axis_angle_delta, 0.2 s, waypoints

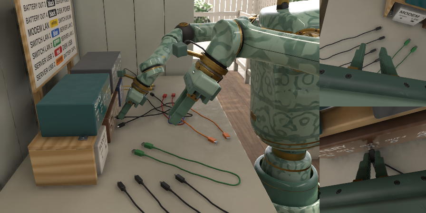R 652 4 867, 56 2 -82, 1 -100 -2, 11. L 475 404 1042, 57 1 -82, 1 -100 -1, 30. Base. Camera 508 1023 1324, 0 -92 -39, -100 1 -2

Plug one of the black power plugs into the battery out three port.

right position: 0.6 0.0 -0.1; rotation: 0.09 -0.99 0.09 0.5; gripper: 0.0
left position: 0.1 0.0 -0.1; rotation: -0.35 0.94 -0.03 0.1
base: 0.0 0.0 0.0
